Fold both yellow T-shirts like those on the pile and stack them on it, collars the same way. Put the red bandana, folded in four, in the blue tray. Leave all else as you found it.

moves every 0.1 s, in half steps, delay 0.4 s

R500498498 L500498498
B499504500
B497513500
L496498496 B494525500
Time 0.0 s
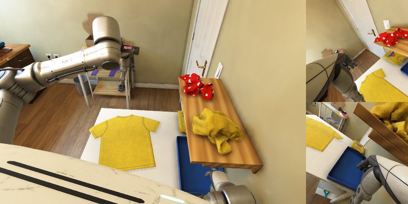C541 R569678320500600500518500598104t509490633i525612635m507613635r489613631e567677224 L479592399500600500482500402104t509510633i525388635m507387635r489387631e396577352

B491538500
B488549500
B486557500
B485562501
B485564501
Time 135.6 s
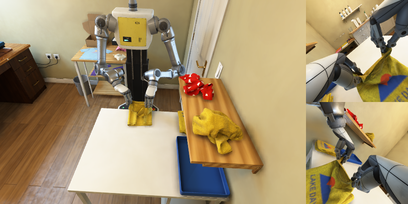C541 R468693472529591470562458434000t517541635i526553635m506554637r489551632e394685572 L501699471497598483518518597000t518452632i528438637m505442636r489448631e565678566

R503528478511504513500t506541478 L501522486t504467481
R501526480512504511500t506541478 L499520488504500500500t504467481
R503524482510502508500t506541478 L500518490504500500500t504467481
R503524484508504506500t506541478e500482466 L500518490t504467481
R501524484506504506500t506541478e492480466 L500518490502500498500t504467481
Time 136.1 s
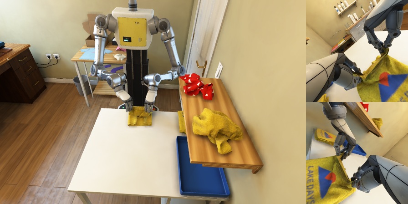C541 R468703464515598484564478427000t517541635i526553635m506554637r489551632e392680557 L501706466498600491520510598000t518452632i528438637m505442635r489448631e564677561

R497522486506504506500t506541478e499484472 L498516492502500498500t504467481
R499520488506502504500t506541478 L498516492504500500500t504467481
R502520490506502504500t506541478 L500514494t504467481
R502518492506502504500t506541478 L500512494502500498500t504467481
R500516492504502504500t506541478e507490482 L500510494t504467481
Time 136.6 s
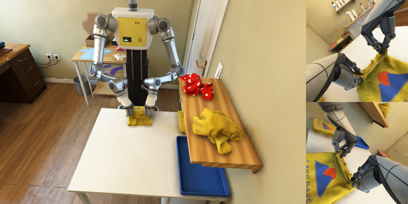C541 R469710459507599492563489423000t517541635i526553635m506554637r489551632e393675548 L501712463499600494520506598000t518452632i528438637m505442635r489448631e562677558

R498512494502502502500t506541478e499488484 L500508496t504467481
R498506498t506541478 Lt504467481
Rt506541478 Lt504467481
Rt506541478 Lt504467481
Rt506541478 Lt504467481
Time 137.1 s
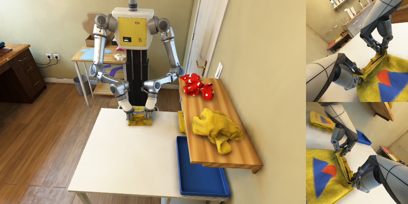C541 R469716456503600497562496422000t517541635i526553635m506554637r489551632e396673544 L502716460500600496520504598000t518452632i528438637m505442635r489448631e561677556

Rt506541478 L498498502502500500500t504467481
Rt506541478 Lt504467481
Rt506541478 Lt504467481
R498498502t506541478 L500498502t504467481
R498500502t506541478 L500500504t504467481
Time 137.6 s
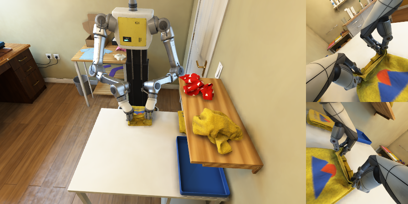C541 R469716456503600497561496421000t517541635i526553635m506554637r489551632e395673543 L502717460499600496520504598000t518452632i528438637m505442635r489448631e561677557

R498502504t506541478 L500502504t504467481
R500506506t506541478 L498504506t504467481
R500508508t506541478 L498506506t504467481
R500508508t506541478 L500508508t504467481
R500506508t506541478 L500508508t504467481
R500506508t506541478 L500506506t504467481
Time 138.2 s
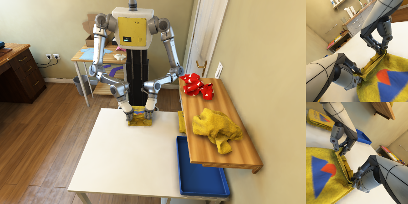C541 R469717456503600497561496421000t517541635i526553635m506554637r489551632e395673544 L501717461499600497520503598000t518452632i528438637m505442635r489448631e560677557

R498506506t506541478 L500504504t504467481
Rt506541478 L500502504t504467481
Rt506541478 Lt504467481
Rt506541478 Lt504467481
Rt506541478 Lt504467481
